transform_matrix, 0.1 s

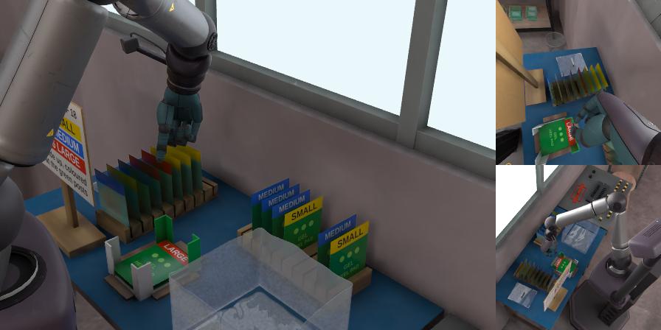R 385 208 204, -43 -29 -85, 40 79 -47, 0, tips 15 36 124, 16 57 125, 6 44 74, -10 40 66, -22 39 59. Base. Camera 51 -711 707, 43 77 -48, 87 -49 1
matrix: -0.810 0.398 -0.430 0.385 0.542 0.788 -0.292 0.208 0.223 -0.470 -0.854 0.204; gripper: 0.000; thumb: 0.015 0.036 0.124; index: 0.016 0.057 0.125; middle: 0.006 0.044 0.074; ring: -0.010 0.040 0.066; little: -0.022 0.039 0.059
base: 0.000 0.000 0.000

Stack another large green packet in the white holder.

matrix: -0.675 0.564 -0.475 0.382 0.718 0.650 -0.249 0.205 0.169 -0.509 -0.844 0.200; thumb: 0.014 0.036 0.124; index: 0.016 0.058 0.125; little: -0.022 0.040 0.059
